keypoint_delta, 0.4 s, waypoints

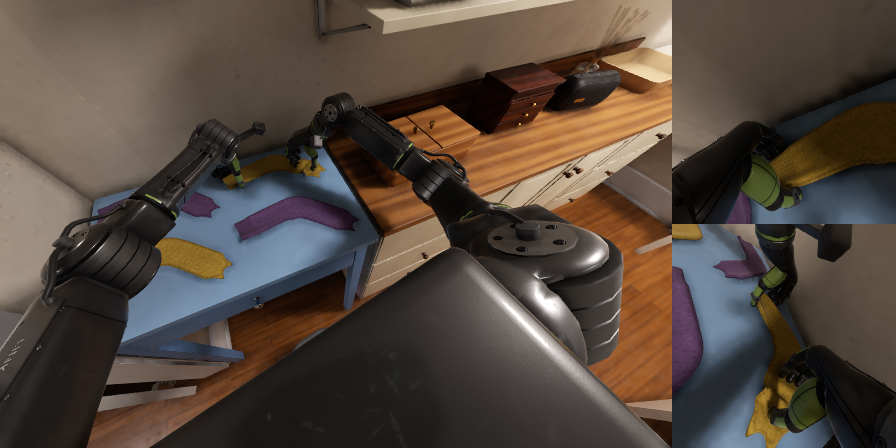R -104 493 543, -3 100 1, -95 -3 32, 42, tips 14 16 124, 21 73 126, 4 73 125, -12 74 122, -27 77 109. L -309 495 490, -1 100 -1, 69 0 -72, 57, tips 15 -9 125, 21 -83 126, 4 -79 125, -12 -79 122, -27 -81 110. Base. Camera 640, 0 84 54, 100 0 0

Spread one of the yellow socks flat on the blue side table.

R495501502484500505513501495t500507500i500490500m500492500r500492500l500493500 L500502500490499509508500490t500494500i500507500m500508500r500508500l500505500 B500500500
